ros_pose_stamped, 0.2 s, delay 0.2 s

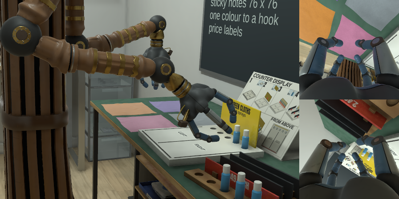R 446 -354 174, 75 -15 -64, 19 98 1, 35, tips 0 -27 179, 45 0 179, 0 28 179, -32 0 179. L 470 331 178, 0 0 -100, 97 -26 0, 60, tips 0 40 179, 40 0 179, 0 -40 179, -40 0 179. Base. Camera -239 -1459 548, 35 91 -23, 94 -35 4
right_pose: {position: {x: 0.4463, y: -0.3537, z: 0.1737}, orientation: {x: 0.090, y: 0.902, z: -0.039, w: 0.421}}
right_gripper: {position: 0.0352}
right_thumb: {thumb_x: 0.0000, thumb_y: -0.0272, thumb_z: 0.1790}
right_index: {index_x: 0.0447, index_y: -0.0002, index_z: 0.1787}
right_middle: {middle_x: 0.0000, middle_y: 0.0275, middle_z: 0.1792}
right_ring: {ring_x: -0.0322, ring_y: 0.0002, ring_z: 0.1785}
left_pose: {position: {x: 0.4698, y: 0.3306, z: 0.1781}, orientation: {x: 0.794, y: 0.608, z: 0.001, w: 0.000}}
left_gripper: {position: 0.0600}
left_thumb: {thumb_x: 0.0000, thumb_y: 0.0398, thumb_z: 0.1788}
left_index: {index_x: 0.0395, index_y: 0.0000, index_z: 0.1788}
left_middle: {middle_x: 0.0000, middle_y: -0.0398, middle_z: 0.1788}
left_ring: {ring_x: -0.0395, ring_y: 0.0000, ring_z: 0.1788}
base: {forward: 0.0000, left: 0.0000, turn_left: 0.000}

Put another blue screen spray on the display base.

right_pose: {position: {x: 0.4091, y: -0.4284, z: 0.1734}, orientation: {x: 0.090, y: 0.901, z: -0.041, w: 0.421}}
right_thumb: {thumb_x: 0.0000, thumb_y: -0.0273, thumb_z: 0.1790}
right_index: {index_x: 0.0443, index_y: -0.0002, index_z: 0.1788}
right_middle: {middle_x: 0.0000, middle_y: 0.0274, middle_z: 0.1793}
left_pose: {position: {x: 0.4699, y: 0.3304, z: 0.1783}, orientation: {x: 0.794, y: 0.608, z: 0.001, w: 0.000}}
left_gripper: {position: 0.0603}
left_index: {index_x: 0.0399, index_y: 0.0000, index_z: 0.1790}
left_middle: {middle_x: 0.0000, middle_y: -0.0401, middle_z: 0.1790}
left_ring: {ring_x: -0.0399, ring_y: 0.0000, ring_z: 0.1790}
base: {forward: 0.0000, left: 0.0001, turn_left: 0.000}
